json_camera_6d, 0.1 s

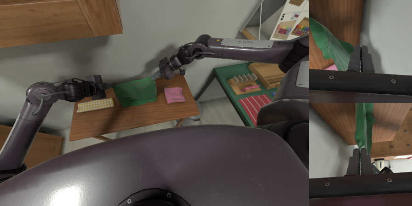R -7 -147 597, -74 37 56, 11 89 -45, 2. L -252 -98 581, 26 -26 93, -15 -96 -23, 2. Base. Head -12 63. Camera 1457, 0 -45 -89
{"right": {"position": [-0.007, -0.147, 0.597], "rotation": [0.660, 0.273, 0.700, 0.107, 0.888, -0.447], "gripper": 0.002}, "left": {"position": [-0.252, -0.098, 0.581], "rotation": [-0.954, 0.084, 0.288, -0.153, -0.962, -0.227], "gripper": 0.002}, "base": [0.000, 0.000, 0.000], "head": [-0.201, 1.100]}

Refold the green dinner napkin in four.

{"right": {"position": [-0.012, -0.159, 0.631], "rotation": [0.693, 0.265, 0.670, 0.090, 0.891, -0.445], "gripper": 0.004}, "left": {"position": [-0.258, -0.112, 0.613], "rotation": [-0.961, 0.131, 0.244, -0.168, -0.976, -0.138], "gripper": 0.003}, "base": [0.000, 0.000, 0.000], "head": [-0.201, 1.100]}
